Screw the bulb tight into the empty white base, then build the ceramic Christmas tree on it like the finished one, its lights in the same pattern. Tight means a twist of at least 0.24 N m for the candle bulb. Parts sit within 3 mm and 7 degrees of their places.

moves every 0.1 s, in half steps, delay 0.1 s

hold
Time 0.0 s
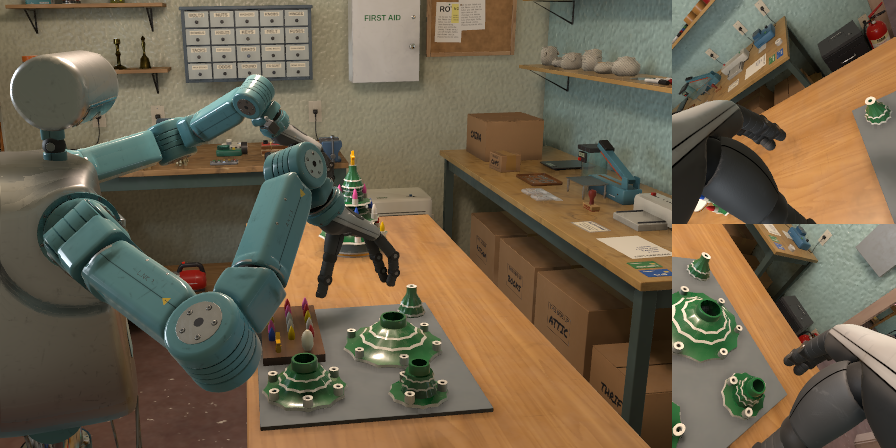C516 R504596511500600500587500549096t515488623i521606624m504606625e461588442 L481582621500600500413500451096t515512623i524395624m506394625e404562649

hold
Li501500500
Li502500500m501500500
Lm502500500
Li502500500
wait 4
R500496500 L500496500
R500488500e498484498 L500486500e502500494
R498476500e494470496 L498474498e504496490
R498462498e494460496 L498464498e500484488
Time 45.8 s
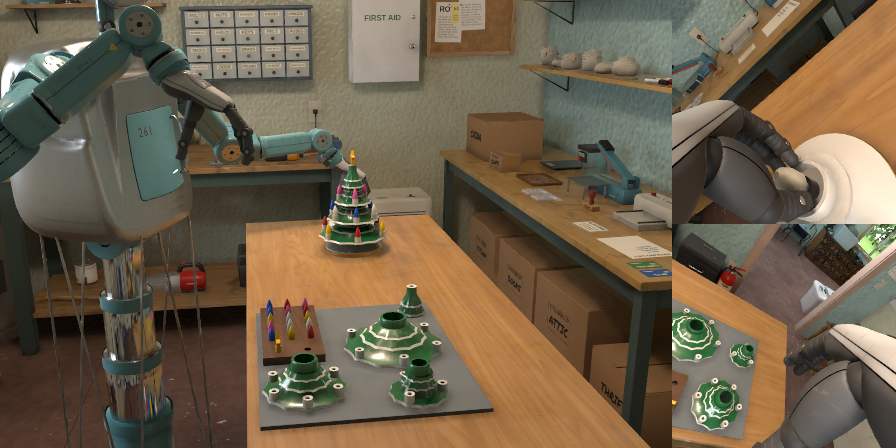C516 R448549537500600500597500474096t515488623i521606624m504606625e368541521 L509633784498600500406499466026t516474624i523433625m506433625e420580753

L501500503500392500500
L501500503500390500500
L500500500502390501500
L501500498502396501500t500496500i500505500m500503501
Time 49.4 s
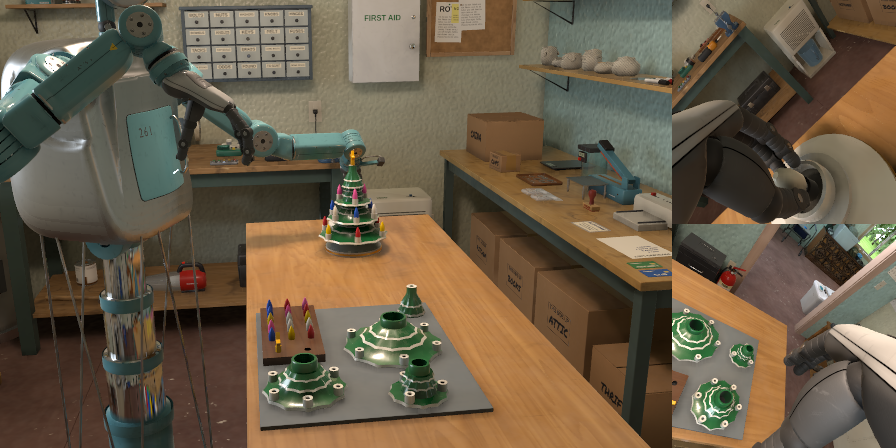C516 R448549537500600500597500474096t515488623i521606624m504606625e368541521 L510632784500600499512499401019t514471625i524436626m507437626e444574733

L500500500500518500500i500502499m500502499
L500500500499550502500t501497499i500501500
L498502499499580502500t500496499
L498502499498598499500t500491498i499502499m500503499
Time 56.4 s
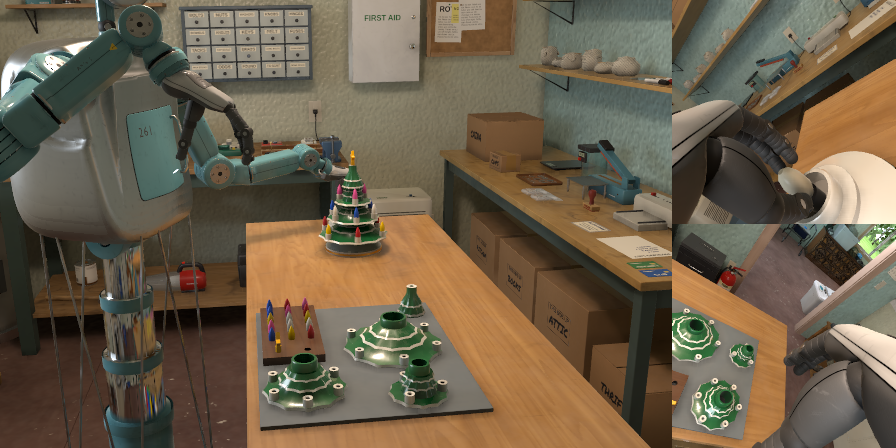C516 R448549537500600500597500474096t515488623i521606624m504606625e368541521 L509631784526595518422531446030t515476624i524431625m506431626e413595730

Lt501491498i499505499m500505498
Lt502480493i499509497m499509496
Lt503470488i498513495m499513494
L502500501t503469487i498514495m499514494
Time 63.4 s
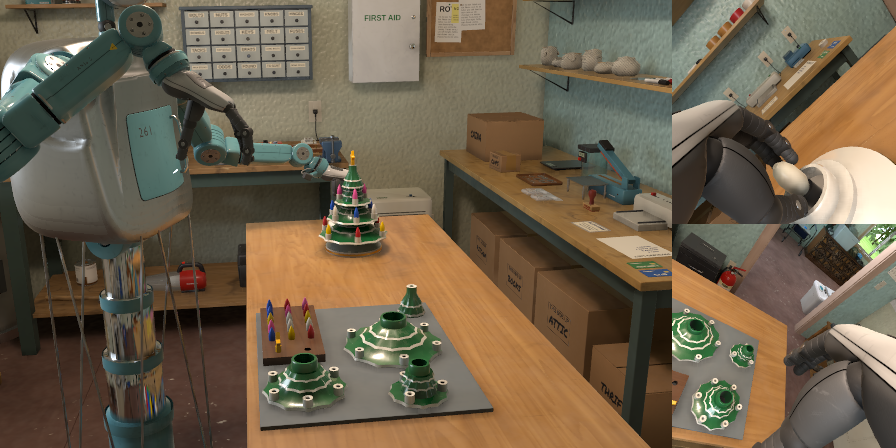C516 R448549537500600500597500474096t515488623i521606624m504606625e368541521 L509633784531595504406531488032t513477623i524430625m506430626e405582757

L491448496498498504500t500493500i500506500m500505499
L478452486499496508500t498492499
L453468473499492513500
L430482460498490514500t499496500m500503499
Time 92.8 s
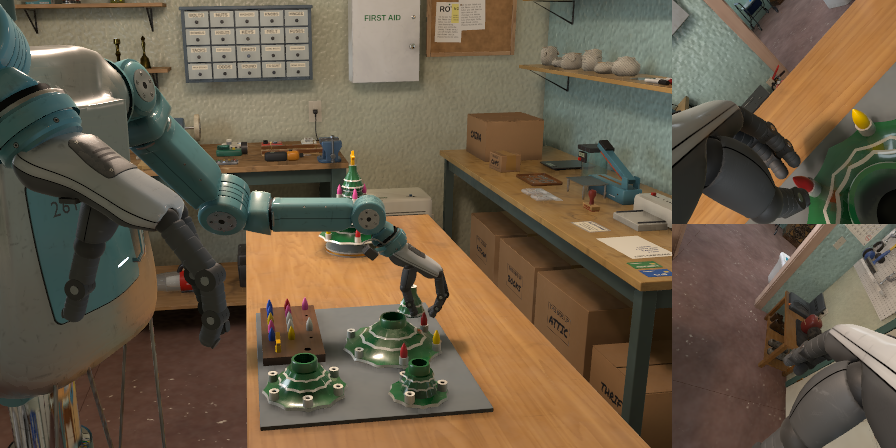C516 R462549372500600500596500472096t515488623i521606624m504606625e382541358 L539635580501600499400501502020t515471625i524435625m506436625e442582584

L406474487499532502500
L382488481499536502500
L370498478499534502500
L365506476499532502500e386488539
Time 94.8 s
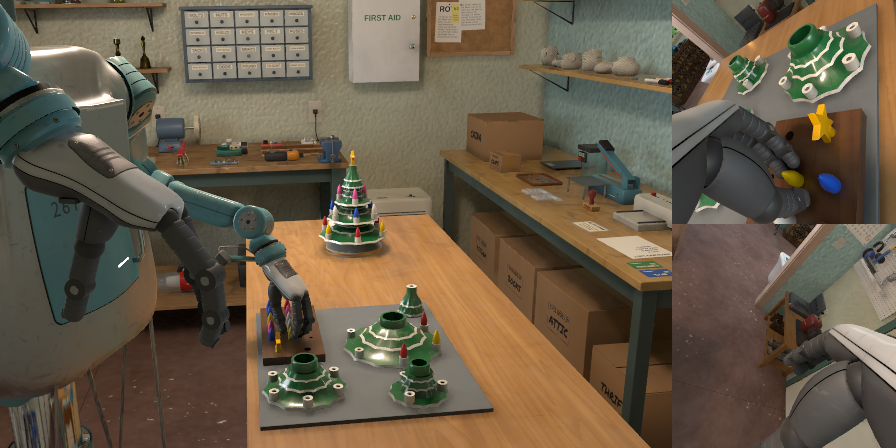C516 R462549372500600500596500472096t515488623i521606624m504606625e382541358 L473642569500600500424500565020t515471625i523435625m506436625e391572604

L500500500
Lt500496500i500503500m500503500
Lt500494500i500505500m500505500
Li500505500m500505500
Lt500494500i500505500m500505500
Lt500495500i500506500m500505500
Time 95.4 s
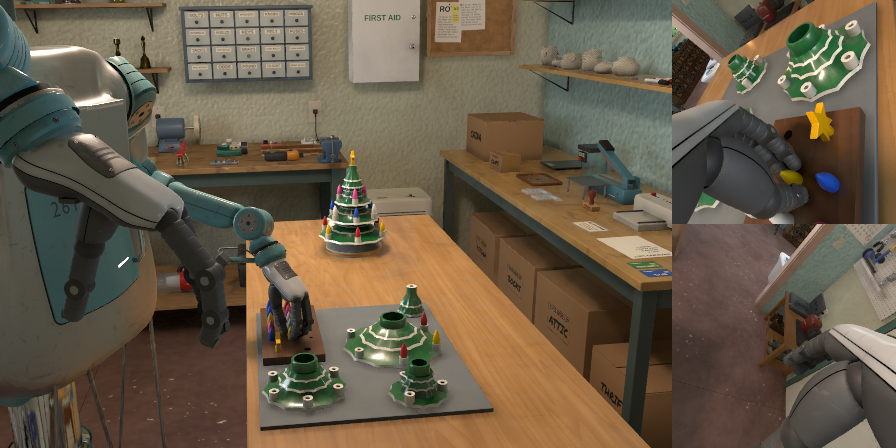C516 R462549372500600500596500472096t515488623i521606624m504606625e382541358 L474643569500600500424500565012t515466625i523439626m506440625e391572604

Lt500495500i500506500m500501500
Lt500497499i500502499m500502499
Lt501492497i499503498m500504498
Lt501488495i499504497m500507496
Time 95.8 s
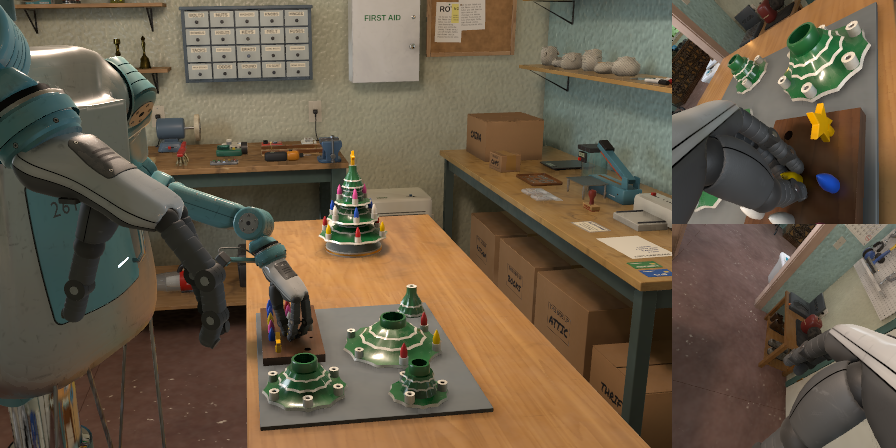C516 R462549372500600500596500472096t515488623i521606624m504606625e382541358 L474642569500600500424500565006t515464625i524443626m506441626e391572604

Lt501491497i499504499m500505498
L500498500
L500484500i499504499m499505498
L503468499m499506497
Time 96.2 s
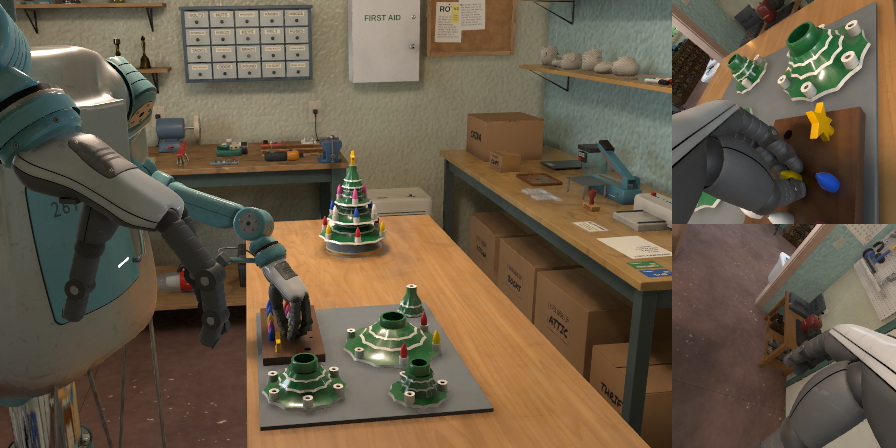C516 R462549372500600500596500472096t515488623i521606624m504606625e382541358 L474642569500600500424500565005t516462624i524443626m507442626e391572604

L511460494t500491497
L525462487
L552468474i499504498e546516498
L574476464e571528491
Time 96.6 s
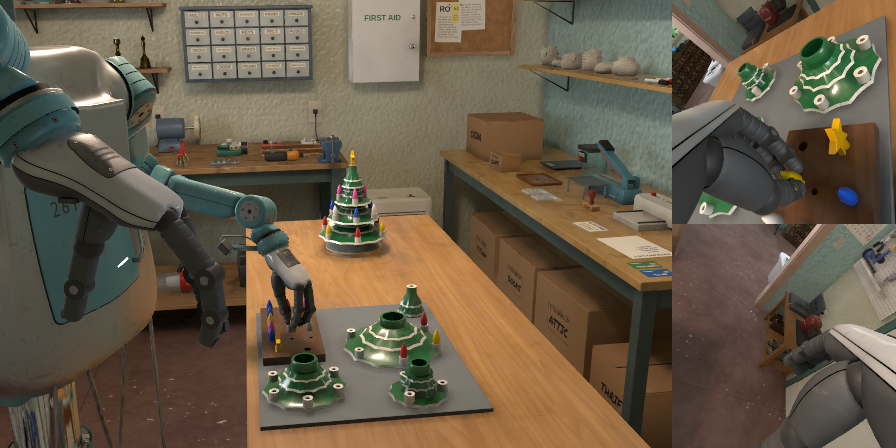C516 R462549372500600500596500472096t515488623i521606624m504606625e382541358 L476635568500600500424500565004t515462624i524443625m506442625e393570606

L587488458t501490496e587532484
L589496457e591532475
L587504458t501489496i499505498
L579512462i499506498m500506497
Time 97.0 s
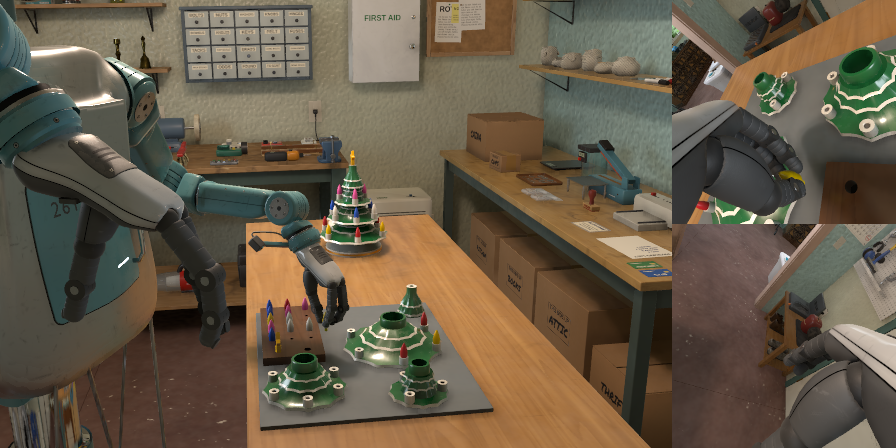C516 R462549372500600500596500472096t515488623i521606624m504606625e382541358 L493632559500600500424500565004t516462624i524443625m506442625e410577602

L555520471
L534524482
L514516493
hold
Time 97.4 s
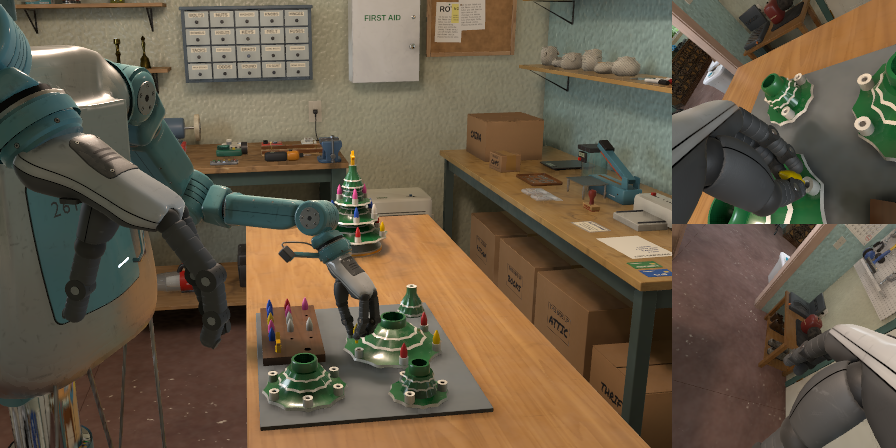C516 R462549372500600500596500472096t515488623i521606624m504606625e382541358 L506636553499600500424499565004t516462624i524443625m506442625e423581596

L500500500
hold
hold
L498504499
L497510501
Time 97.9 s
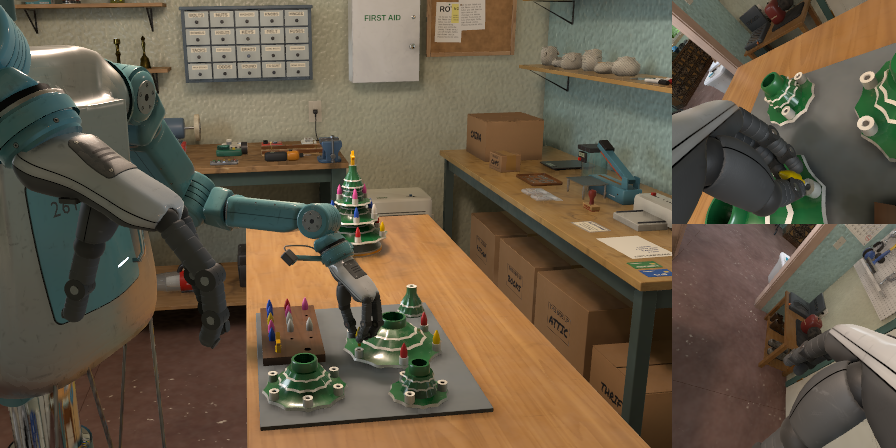C516 R462549372500600500596500472096t515488623i521606624m504606625e382541358 L506637553500600500424500565004t516462624i524443625m506442625e423582595

L499512502
L500512500
L500510500
L500510500
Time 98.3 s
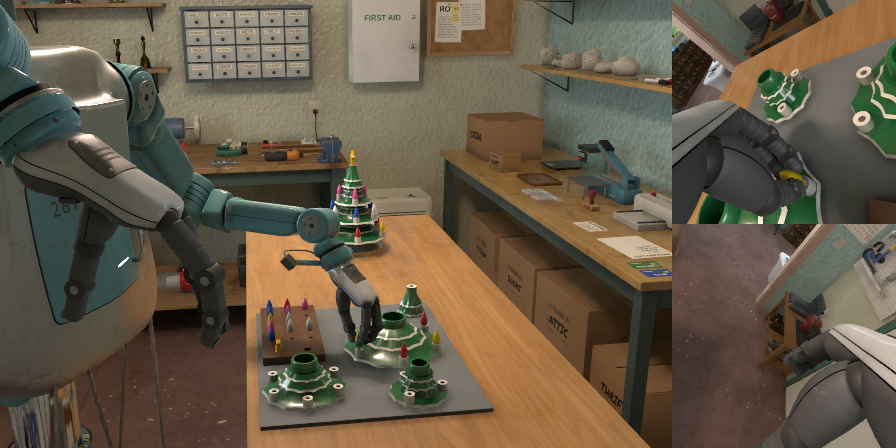C516 R462549372500600500596500472096t515488623i521606624m504606625e382541358 L506639553500600500424500565004t516462624i524443625m506442625e423582595

L500512500
L500512500
hold
hold
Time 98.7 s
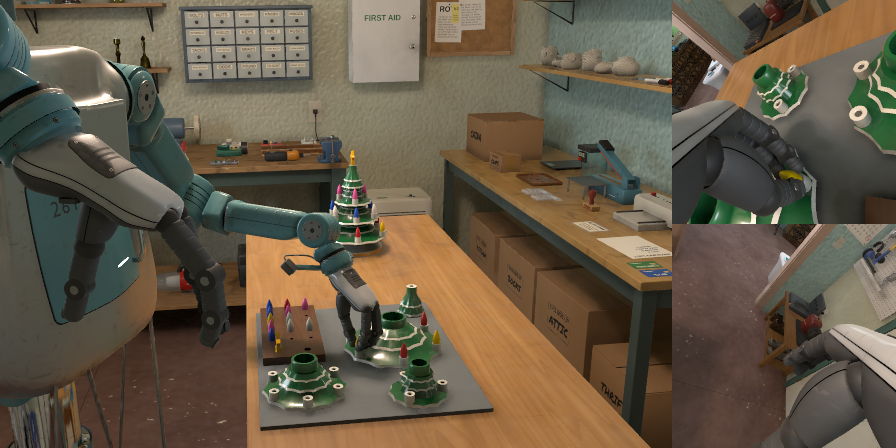C516 R462549372500600500596500472096t515488623i521606624m504606625e382541358 L506641553500600500424500565004t516462624i524443625m506442625e423583594

hold
Lt500495498i499503499m500503498
Lt500501500i500501500m500501500
Li500499500m500499500
Lt500501500i500498500m500498500
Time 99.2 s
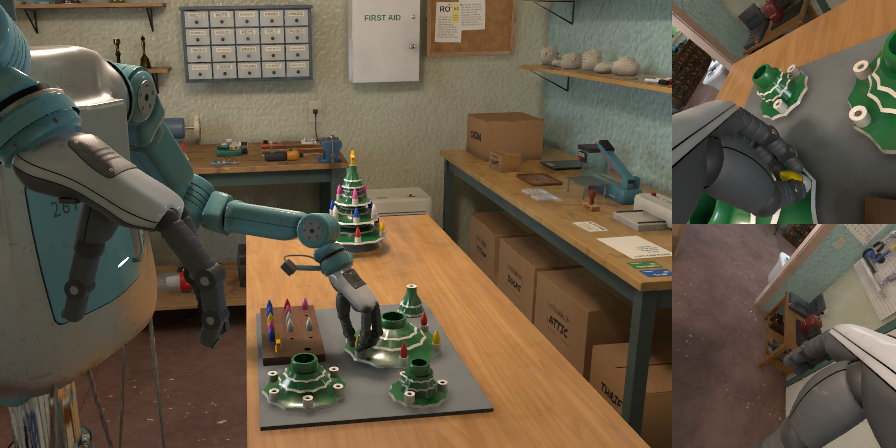C516 R462549372500600500596500472096t515488623i521606624m504606625e382541358 L506641553500600500424500565006t516464624i524443625m506442625e423583594

Lt500501500i500497500m500497500
Lt500502500i500497500m500497500
Lt500505500i500495500m500495500
Lt500505500
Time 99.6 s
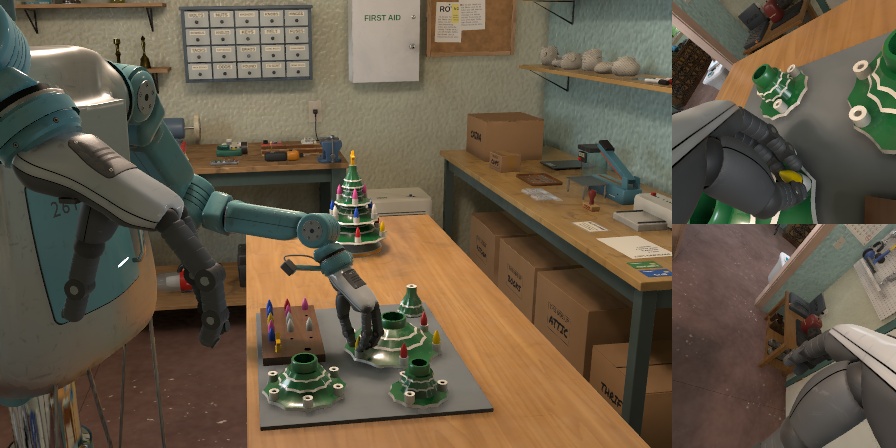C516 R462549372500600500596500472096t515488623i521606624m504606625e382541358 L506641553500600500424500565011t515465624i524440625m506439625e423583594

Lt500504500
Lt500503500
L500488500
L500466500
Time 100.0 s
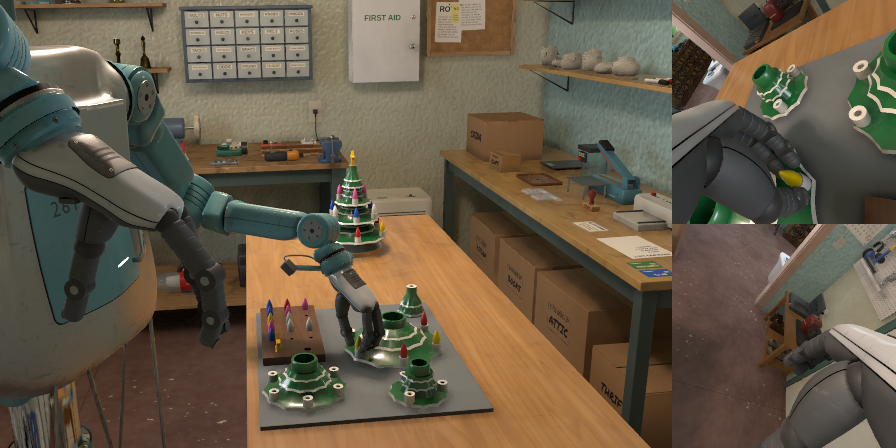C516 R462549372500600500596500472096t515488623i521606624m504606625e382541358 L506641553500600500424500565019t515470624i524436625m506435625e423583594

L493454506500494500500
L481458514500482500500
L462472528500468500500
L441484542500460500500e413504505
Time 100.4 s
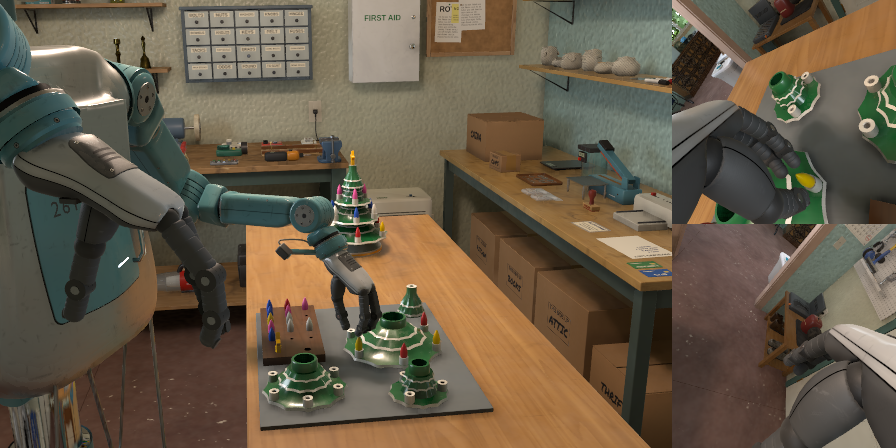C516 R462549372500600500596500472096t515488623i521606624m504606625e382541358 L503633555500600500418500558020t515471624i524436625m506435625e420581597

L423494554500458500500e390504497
L411500562500458500500
L407506567500458500500
L406510569500458500500
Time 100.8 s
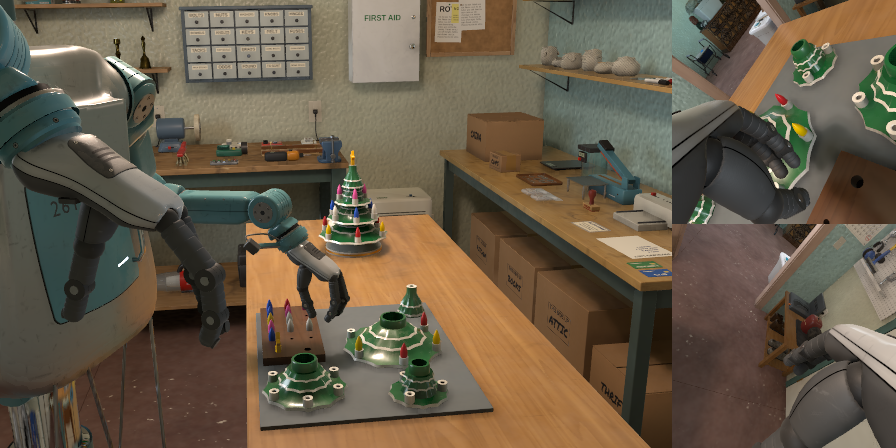C516 R462549372500600500596500472096t515488623i521606624m504606625e382541358 L487631567500600500405501530020t515471624i524436625m506435625e398581597

L409512566502458501500
L415512564502458501500
L427512554501460503500
L444510540499464502500
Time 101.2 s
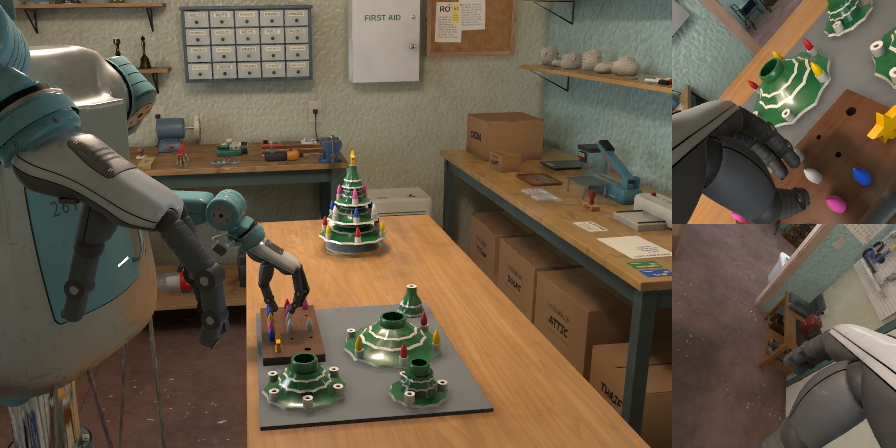C516 R462549372500600500596500472096t515488623i521606624m504606625e382541358 L468634581500600500400500499020t515471624i524436625m506435625e374577589

L467506523500474500500
L485504509502486501500
hold
L503500499500500500500
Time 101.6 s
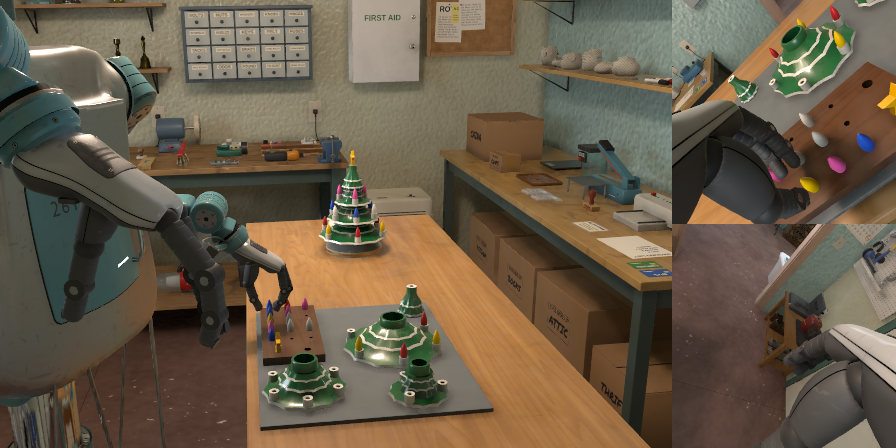C516 R462549372500600500596500472096t515488623i521606624m504606625e382541358 L461635585500600500401500483020t515471624i524436625m506435625e366577581

hold
L500500500
L500510500
L501524498
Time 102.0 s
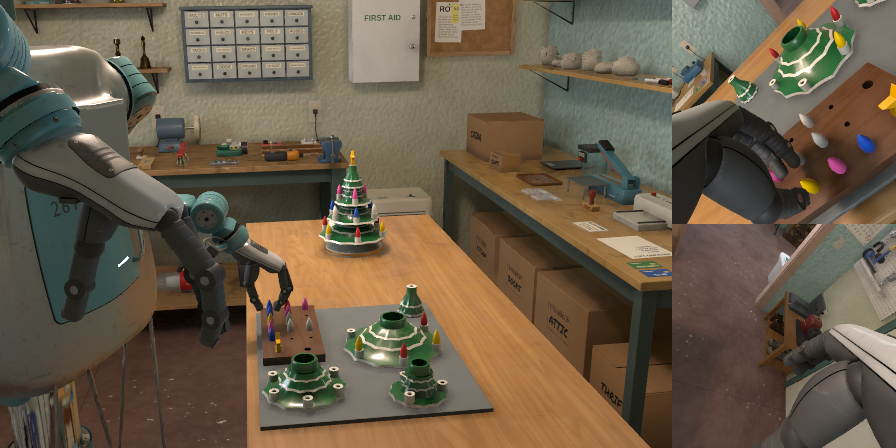C516 R462549372500600500596500472096t515488623i521606624m504606625e382541358 L462635585500600500401500483020t515471624i524436625m506435625e366577581

L503534499
L503536499
L500526500t500496500i500504500m500504500
L498512499
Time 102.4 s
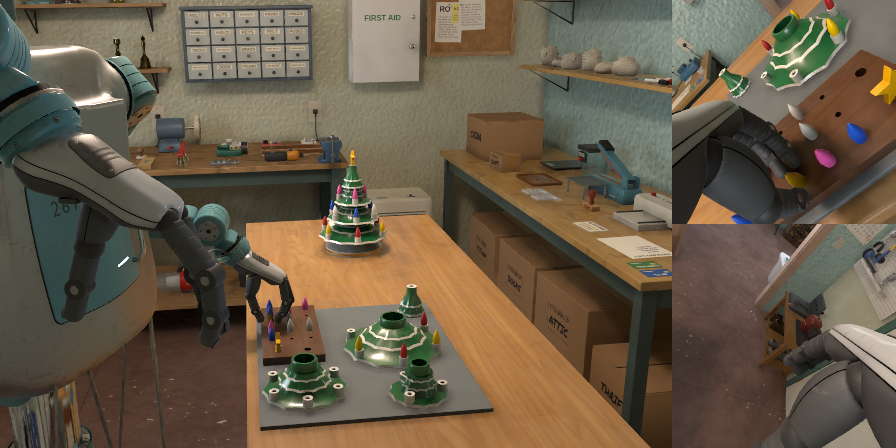C516 R462549372500600500596500472096t515488623i521606624m504606625e382541358 L462642585500600500401500483020t515471624i524436625m506435625e367579579

Li500504500m500504500
L500500500t500497500i500504500m500504500
Lt500497500i500504500m500504500
Li500504500m500504500
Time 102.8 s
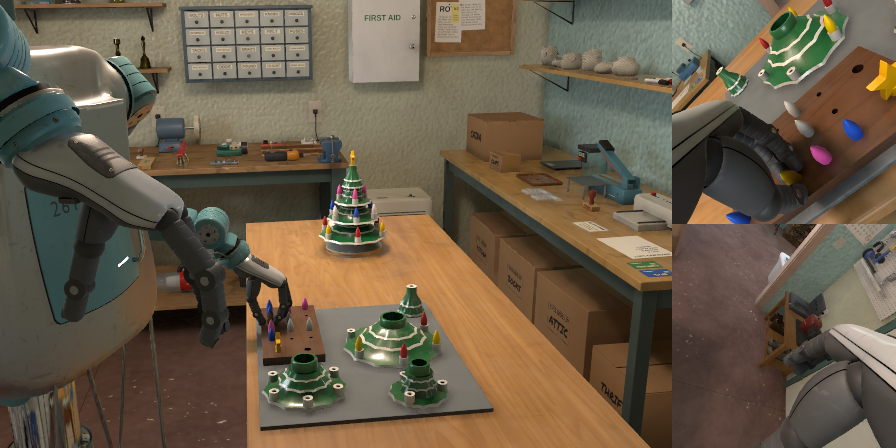C516 R462549372500600500596500472096t515488623i521606624m504606625e382541358 L462643585500600500401500483010t515466624i524441625m506441625e367580579

Lt500497500i500505500m500505500
Lt500499500i499501500m500501500
Lt500494498i499502499m500502498
Lt501489496i498504498m499504497
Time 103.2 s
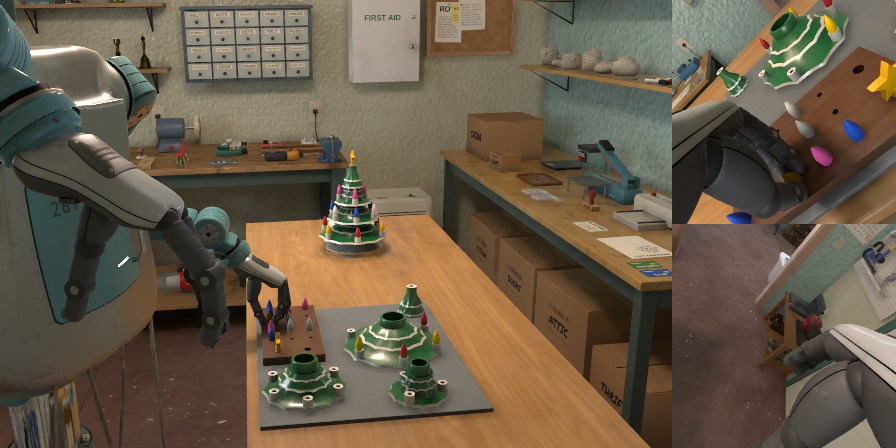C516 R462549372500600500596500472096t515488623i521606624m504606625e382541358 L462642585500600500401500483007t515465624i524444626m507443626e367580579

L500492500t501488496i499505498m499505497
L500476500i499506498m499506498
L506460500500502500500t501492498
L517450501500506500500t500494498i499504498m500504498
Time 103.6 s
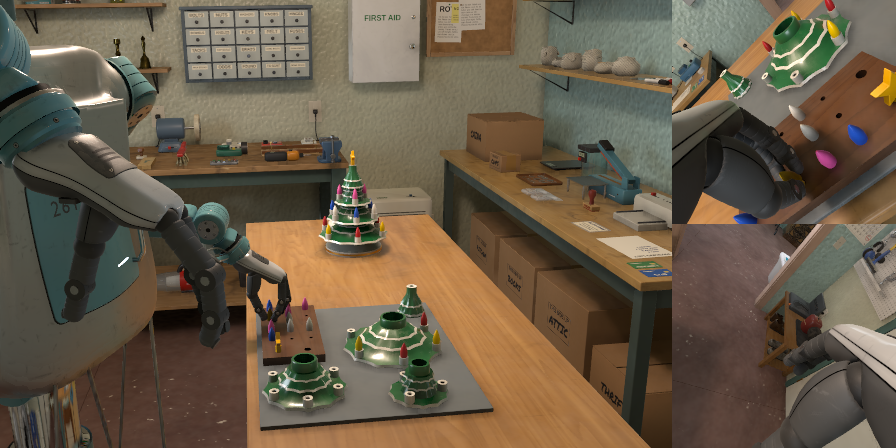C516 R462549372500600500596500472096t515488623i521606624m504606625e382541358 L462639585500600500401500483004t516463623i524444625m506443625e367579580

L544450503500512500500
L578460505500516500500
L606474505500518500500m500503499
L622486503500518500500
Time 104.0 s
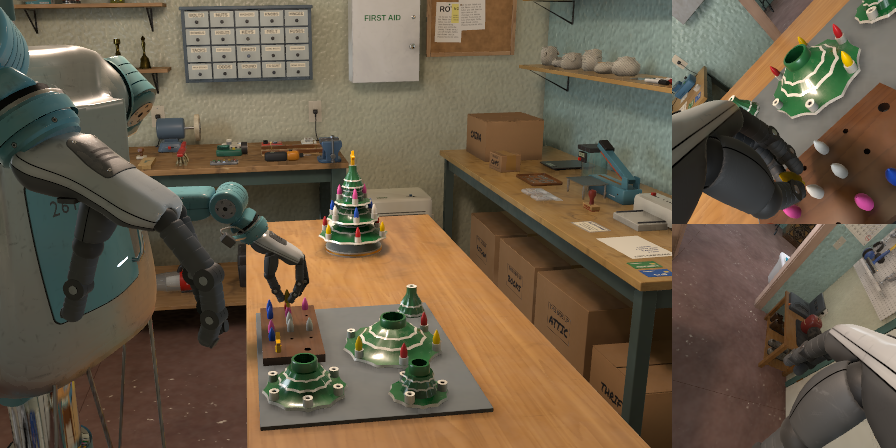C516 R462549372500600500596500472096t515488623i521606624m504606625e382541358 L474630586500600500400500493005t515463623i524444625m506443625e375579588

L628498504500518500500
L630506505500518500500t501492498i499505499m500505498
L626514505500518500500t501490497m500506497
L620522505500520500500i499506498e619498500
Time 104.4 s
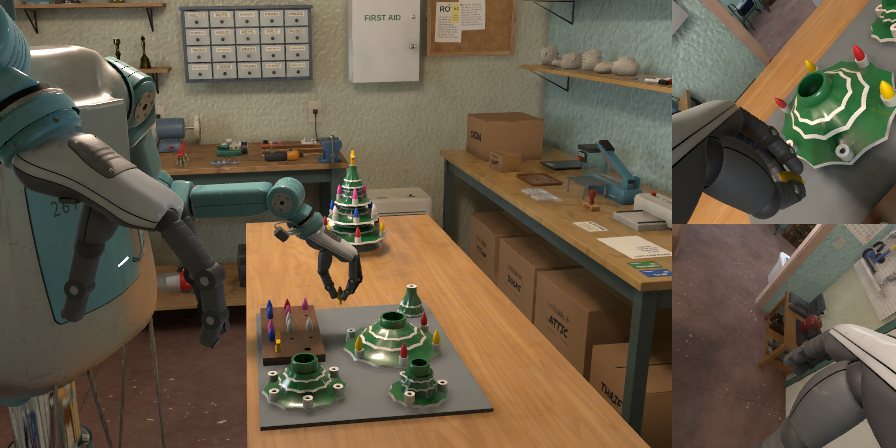C516 R462549372500600500596500472096t515488623i521606624m504606625e382541358 L501630587499600500400499506004t515463624i524444625m506443625e403581598

L595528505499518497500
L562530502499514497500
L530526500501508498500
L512512498
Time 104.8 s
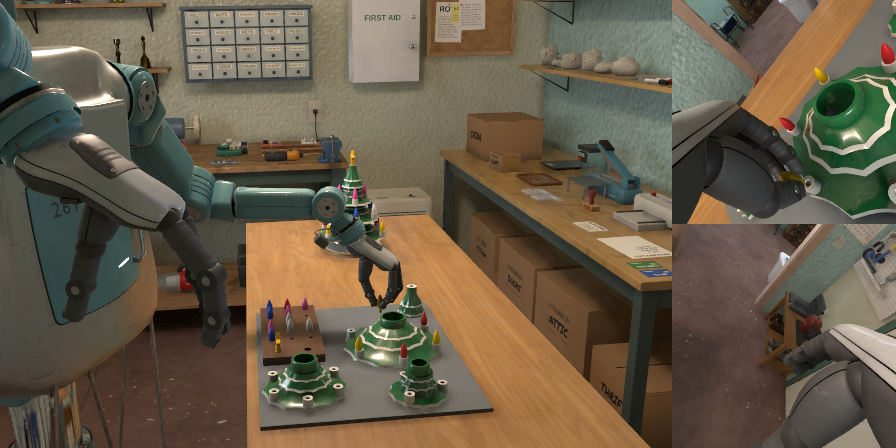C516 R462549372500600500596500472096t515488623i521606624m504606625e382541358 L519636588499600500402499518004t515463624i524445625m506443625e424580597

L503504499
hold
hold
hold
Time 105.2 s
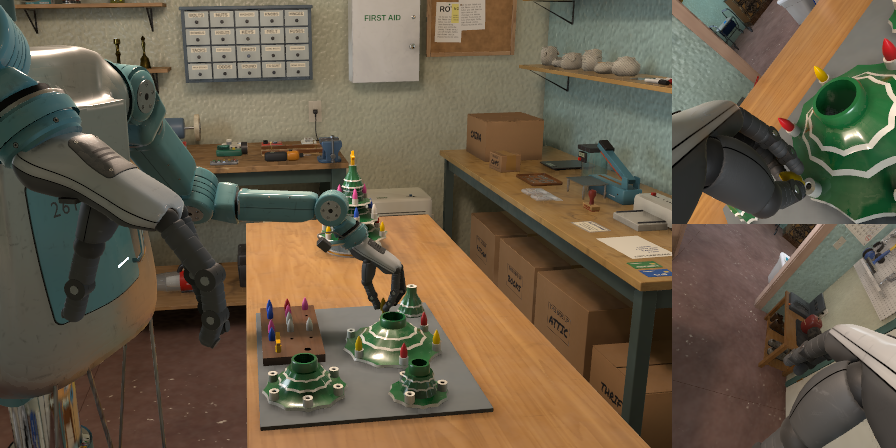C516 R462549372500600500596500472096t515488623i521606624m504606625e382541358 L520637588500600500402500518004t515463624i524445625m506443625e425580596

hold
L499504497
L497508497
L497512497
L498512499
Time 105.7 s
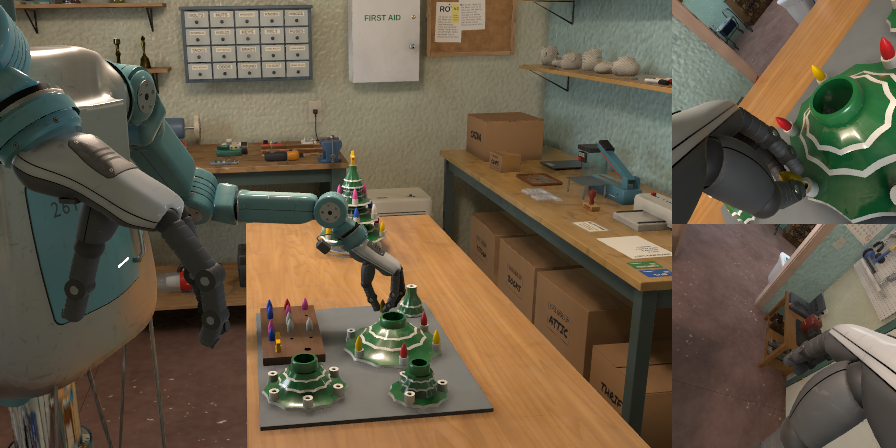C516 R462549372500600500596500472096t515488623i521606624m504606625e382541358 L519638587500600500402500518004t515463624i524445625m506443625e425581596

L500512500
L501512498
L499514497
L500512500
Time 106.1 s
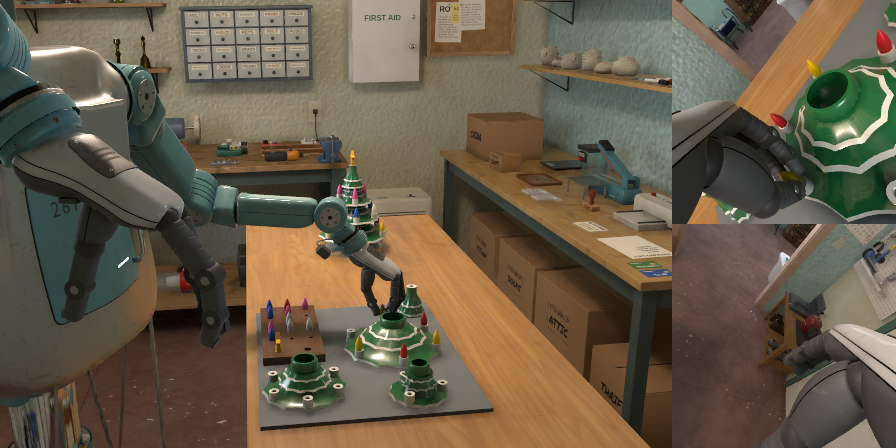C516 R462549372500600500596500472096t515488623i521606624m504606625e382541358 L519640587500600500402500518004t515463624i524445625m506443625e425581595

hold
hold
hold
Lt501495498i499503499m500503499
Lt499500500i500501500m500501500
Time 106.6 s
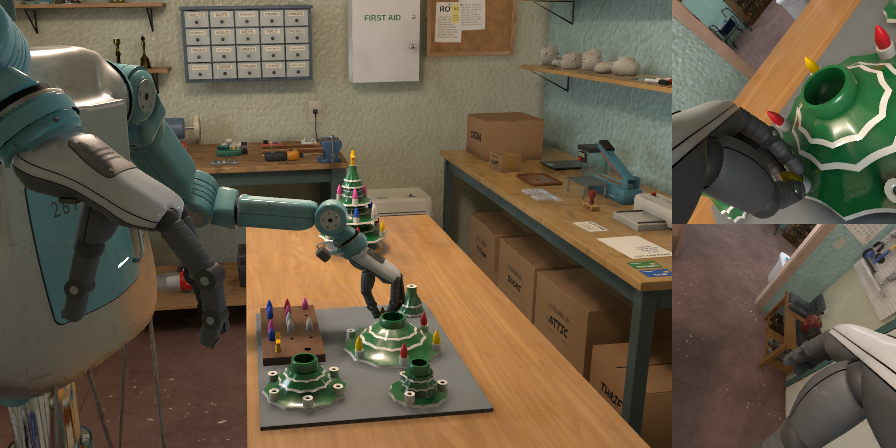C516 R462549372500600500596500472096t515488623i521606624m504606625e382541358 L519641587500600500402500518004t515463624i524445625m506443625e425582594

Lt500501500i500499500m500499500
Lt500501500i500498500m500498500
Lt500502500i500497500m500497500
Lt500503500i500497500m500497500
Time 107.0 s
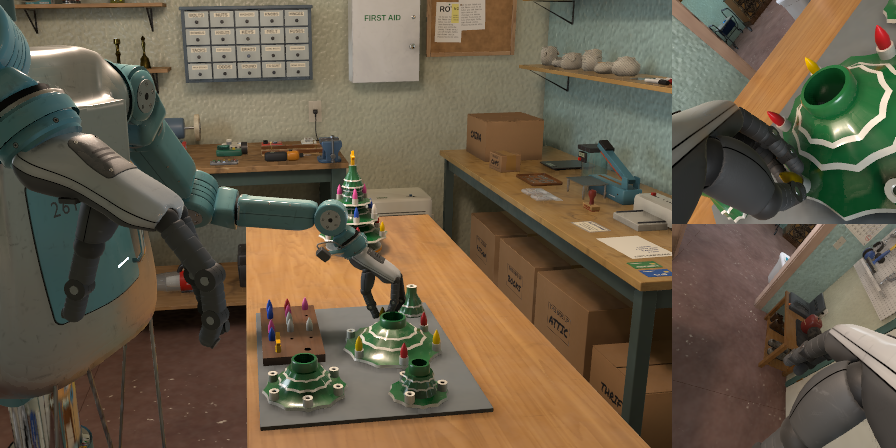C516 R462549372500600500596500472096t515488623i521606624m504606625e382541358 L519641587500600500402500518007t515465624i524443625m506442625e425582594

Lt500505500i500494500m500495500
hold
hold
hold
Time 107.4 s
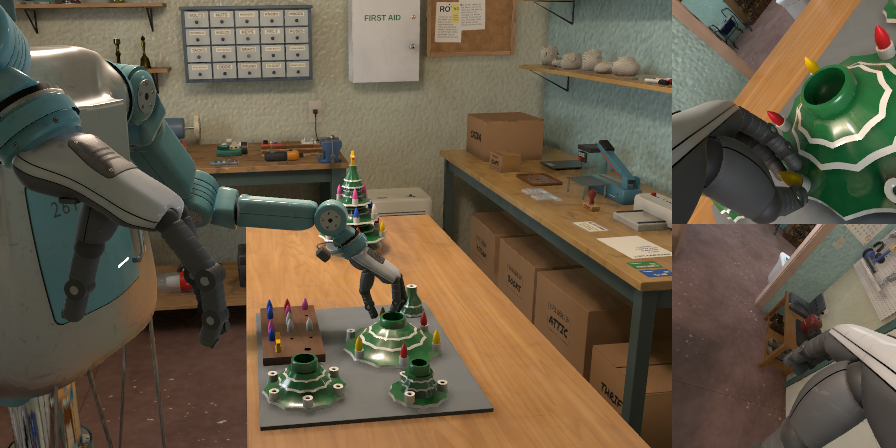C516 R462549372500600500596500472096t515488623i521606624m504606625e382541358 L519641587500600500402500518016t515469624i524438625m506437625e425582594

L500488500i499499500
L500466500
L490452502500504500500
L475456509500510500500
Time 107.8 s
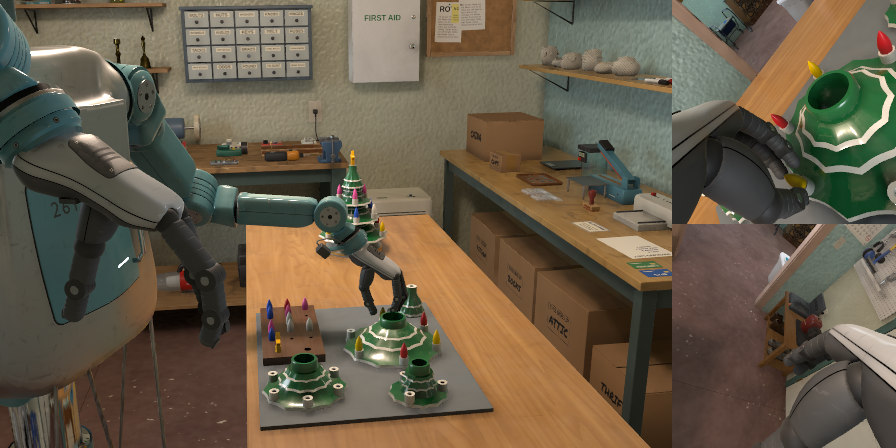C516 R462549372500600500596500472096t515488623i521606624m504606625e382541358 L519638587500600500402500518019t515470624i524436625m506436625e425581596

L452468517500514500500
L429482524499516502500
L411492532499516502500
L404498533500516500500
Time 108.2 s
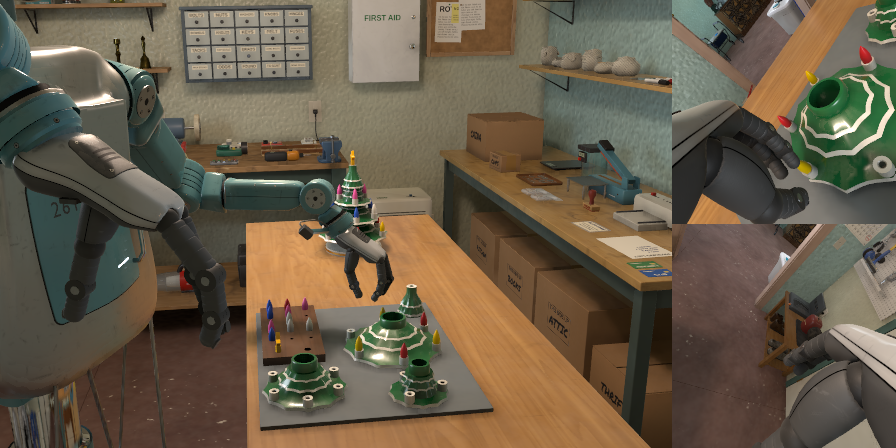C516 R462549372500600500596500472096t515488623i521606624m504606625e382541358 L510631591500600500404500527019t515470624i523436625m506436625e416576603

L401502534500516500500
L401506534500516500500
L404510533499516502500e421482497
L404514533499516502500
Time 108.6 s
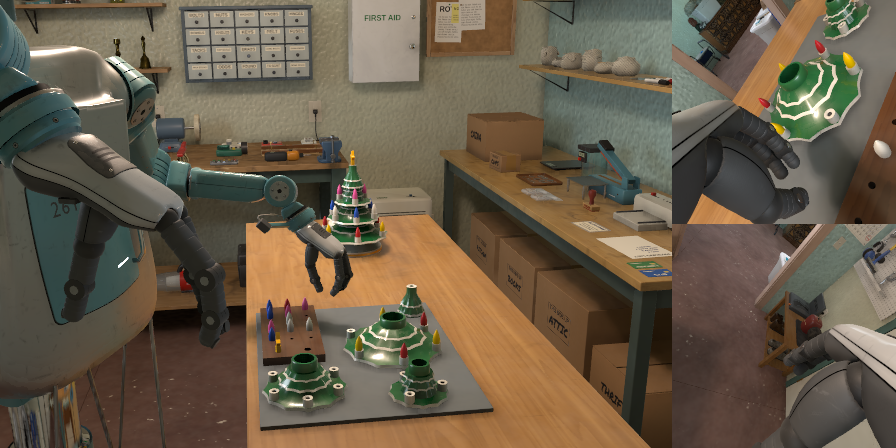C516 R462549372500600500596500472096t515488623i521606624m504606625e382541358 L489631598501600500408500538019t515470624i523436625m506436625e397570607

L416516530499516502500
L434516522500516500500
L460512513500512500500
L484506506
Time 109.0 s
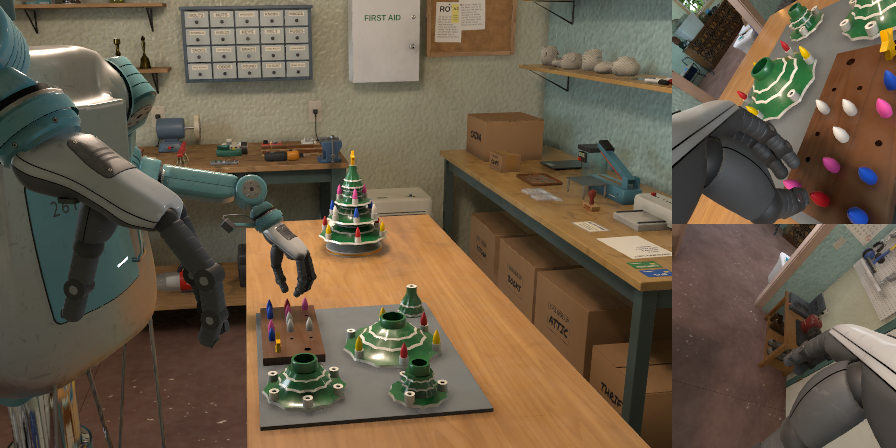C516 R462549372500600500596500472096t515488623i521606624m504606625e382541358 L471634604501600500413501549019t515470624i523436625m506436625e384567605

hold
L500502500
hold
L500510500
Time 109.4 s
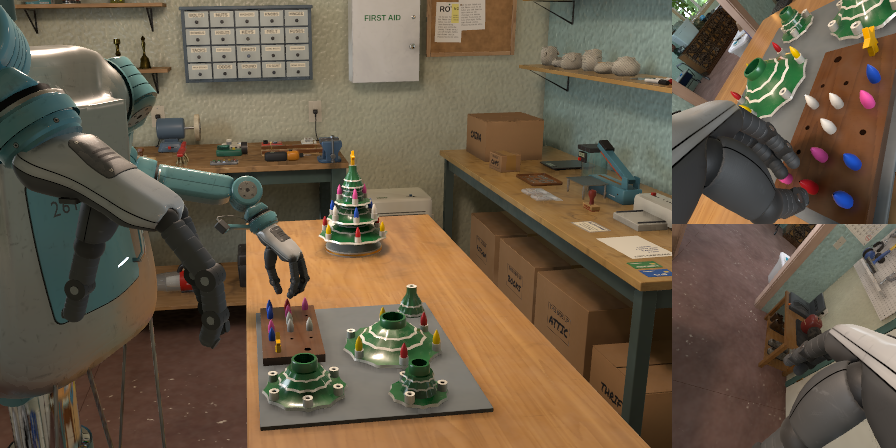C516 R462549372500600500596500472096t515488623i521606624m504606625e382541358 L469635605500600500414500551019t515470624i523436625m506436625e383567605

L500524500
L500534500
L500534500
L500526500t500497500i500504500m500504500
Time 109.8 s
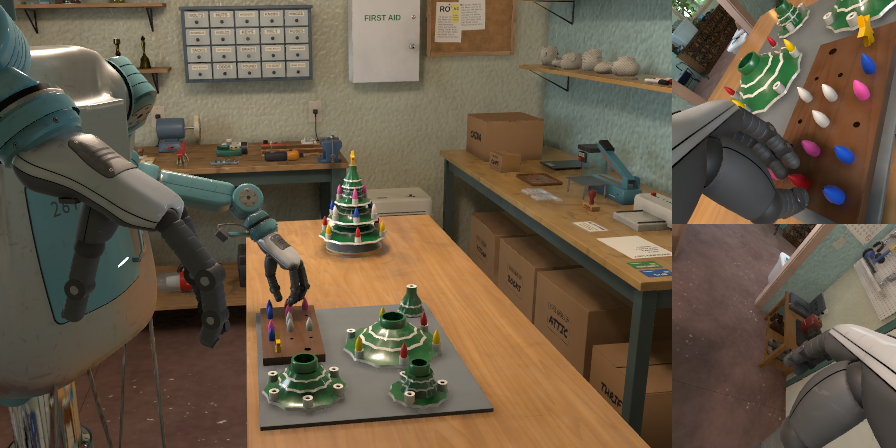C516 R462549372500600500596500472096t515488623i521606624m504606625e382541358 L469640605500600500414500551019t515470624i523436625m506436625e384569604

hold
L500504500i500504500m500504500
Lt500497501i500504500m500505500
Li500504500
